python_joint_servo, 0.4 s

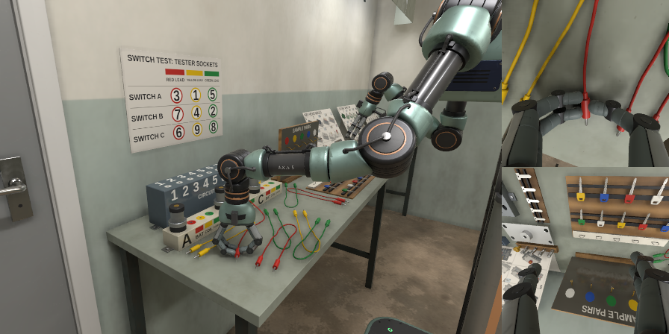R joints -3 11 138 1 -110 -92, 428 -292 223, 42 -15 -89, -6 98 -19, 126, tips 0 -75 146, 12 74 147, -12 74 147. L joints 12 36 67 35 -83 16, 452 514 3, 0 0 -100, -87 -49 0, 6, tips 0 12 128, 12 -11 130, -12 -11 130. Torso joints 822. Base. Camera 42 1017 420, 57 -77 -28, -81 -59 1
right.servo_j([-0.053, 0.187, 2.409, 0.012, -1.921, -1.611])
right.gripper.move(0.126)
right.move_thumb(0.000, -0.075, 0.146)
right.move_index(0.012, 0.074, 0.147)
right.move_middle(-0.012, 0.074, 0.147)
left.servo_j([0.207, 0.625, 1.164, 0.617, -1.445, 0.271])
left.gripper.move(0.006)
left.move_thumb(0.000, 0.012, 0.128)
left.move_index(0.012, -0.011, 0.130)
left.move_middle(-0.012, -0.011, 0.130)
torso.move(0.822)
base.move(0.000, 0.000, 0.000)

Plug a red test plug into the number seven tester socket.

left.servo_j([0.188, 0.658, 1.240, 0.648, -1.496, 0.306])
left.gripper.move(0.000)
left.move_thumb(0.000, 0.009, 0.127)
left.move_index(0.012, -0.008, 0.129)
left.move_middle(-0.012, -0.008, 0.129)
